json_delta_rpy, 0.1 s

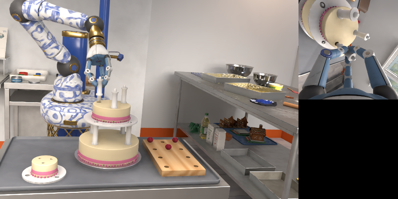R 485 176 280, 58 18 -80, 82 -20 54, 13, tips 0 -11 146, 8 5 147, -21 11 147. Base. Camera 1620 207 480, -97 12 -21, 11 99 9

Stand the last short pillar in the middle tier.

{"arm": {"position": {"x": 0.4, "y": 0.1, "z": -2.2}, "grip": 0.00}}
